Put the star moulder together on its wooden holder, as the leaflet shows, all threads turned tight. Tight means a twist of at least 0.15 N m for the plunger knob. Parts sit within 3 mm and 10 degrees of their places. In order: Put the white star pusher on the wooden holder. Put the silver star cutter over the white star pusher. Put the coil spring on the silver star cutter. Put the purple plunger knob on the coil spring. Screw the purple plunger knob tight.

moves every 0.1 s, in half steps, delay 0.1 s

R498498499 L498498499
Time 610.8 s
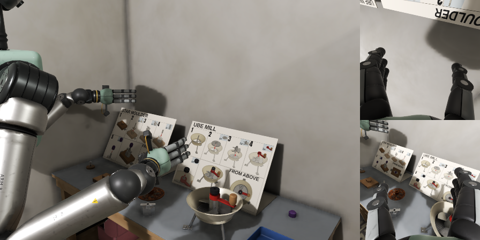C516 R487588466519507598595474483126t500425645i523574647m500574647r477574647e407606371 L437569610591507540460518590126t500576645i523426647m500426647r477426647e328610541

R498494499 L498494499
R498484499e500486500 L498484499e500486500
R498470499e499468502 L498468499e500470497
R497456498e500458500 L497456498e500458500
R497448498e504458498 L497448498e501456506
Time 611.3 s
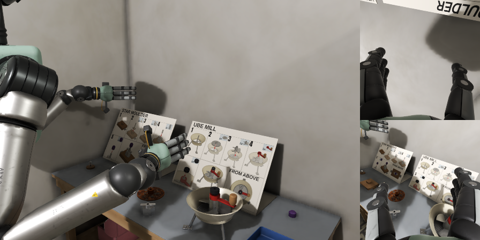C516 R487583466519507598595474483126t500425645i523574647m500574647r477574647e407602371 L437564610591507540460518590126t500576645i523426647m500426647r477426647e328607541

R498448499e506458499 L498448499e501456508
R498456499e502460501 L498454499e500458503
R498460499e500460500 L498458499e501460498
R498458499e500460500 L498456499e502460501
R498458499e502460501 L498458499e500460500
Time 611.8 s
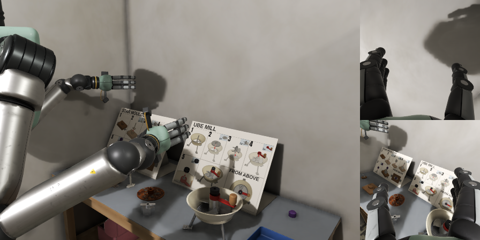C516 R487571466519507598595474483126t500425645i523574647m500574647r477574647e408591371 L437551610591507540460519590126t500576645i523426647m500426647r477426647e328595542

R498458499e502458501 L498458499e500458500
R498458499e500458500 L498458499e500458497
R498458499e500458500 L497458498e501460498
R498464499e499460502 L497464498e499462494
R497476498e496464502 L498474499e499468492
